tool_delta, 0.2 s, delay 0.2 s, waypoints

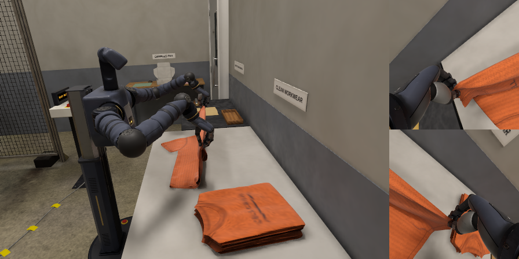R 17 456 1006, -11 99 -1, 99 11 6, 1, tips 15 34 125, 22 50 126, 5 51 126, -12 47 122, -28 49 109. L 36 456 1629, -11 99 -1, -99 -11 -6, 1, tips 16 -37 124, 20 -55 125, 5 -51 127, -12 -47 122, -27 -49 109. Base. Camera 1499, -2 36 93, 100 5 0

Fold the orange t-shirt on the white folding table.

R499527517499501500499t504533485i496483492m500489494r500500500l500501500 L501473517500500500499t503469485i500514494m500512494r500499500l499499500 B500500500
